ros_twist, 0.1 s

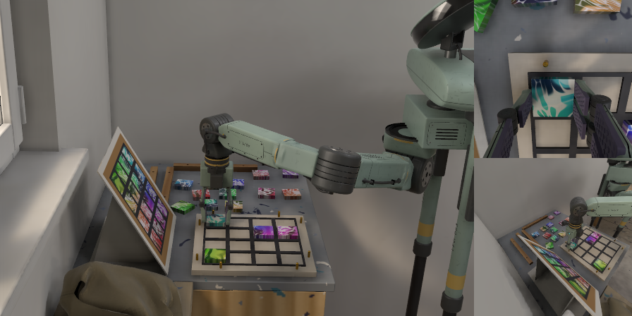R 721 10 40, 0 0 -100, -100 0 0, 49. Base. Camera 707 1609 847, -2 -93 -37, -100 1 3

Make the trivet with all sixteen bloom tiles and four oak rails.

twist: {linear: {x: 0.000, y: 0.000, z: 0.000}, angular: {x: 0.00, y: 0.00, z: 0.00}}
gripper: {position: 0.059}
cmd_vel: {linear: {x: 0.000, y: 0.000}, angular: {z: 0.00}}
